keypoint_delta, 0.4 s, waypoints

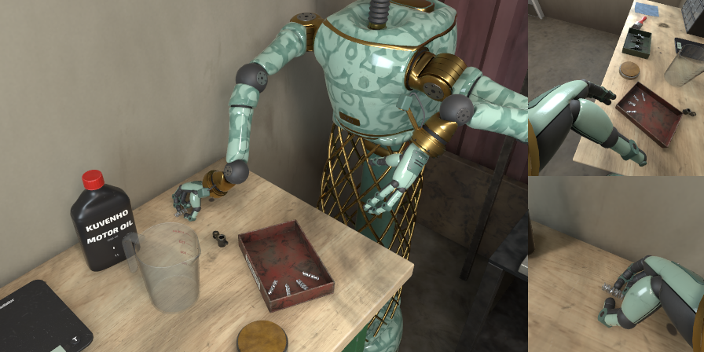R -210 827 924, -38 89 -27, -67 -7 74, 10, tips 15 22 90, 15 54 91, 5 36 62. L 196 604 758, -62 67 41, 16 -40 90, 81, tips 13 10 103, 18 -89 104, 3 -89 105. Camera 825, -1 61 79, 100 1 0

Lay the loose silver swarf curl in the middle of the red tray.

R499502501494499506505500494t499505501i500492500m500500500 L499500500499500500499500500
